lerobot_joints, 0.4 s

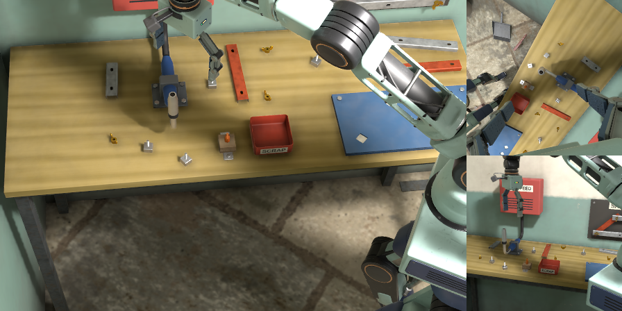R joints -4 52 -24 52 19 79 88, 672 -75 1055, -1 0 -100, 97 -23 -1, 138. Torso joints 403. Camera 192 936 2342, 19 -53 -83, -92 -39 4
{"j1.pos": -3.9, "j2.pos": 52.4, "j3.pos": -24.3, "j4.pos": 52.3, "j5.pos": 19.3, "j6.pos": 79.0, "j7.pos": 88.0, "grip.pos": 100, "t1.pos": 403.1}

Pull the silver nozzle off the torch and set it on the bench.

{"j1.pos": -5.8, "j2.pos": 54.7, "j3.pos": -23.8, "j4.pos": 50.2, "j5.pos": 19.6, "j6.pos": 78.7, "j7.pos": 90.9, "grip.pos": 65, "t1.pos": 403.1}
